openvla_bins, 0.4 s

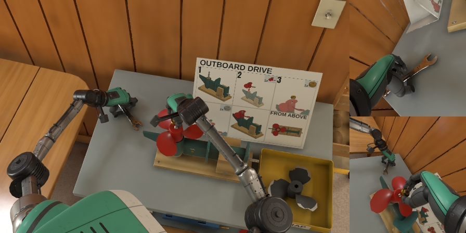R 4 9 1351, 1 53 85, -31 -81 50, 21, tips 15 27 124, 24 64 125, 6 63 125, -10 43 56, -22 42 51. L -188 -21 1668, 13 45 88, -85 51 -13, 15, tips 18 -26 106, 17 -68 108, 7 -43 74, -10 -40 66, -22 -39 60. Base. Camera 1417, -1 -52 -86

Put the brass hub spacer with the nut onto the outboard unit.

128 130 130 128 128 128 18 128 128 128 128 128 128 128 128 128 128 128 128 128 128 128 128 128 128 128 128 128 39 128 128 128 128 128 128 128 128 128 128 128 128 128 128 128 128 128 128
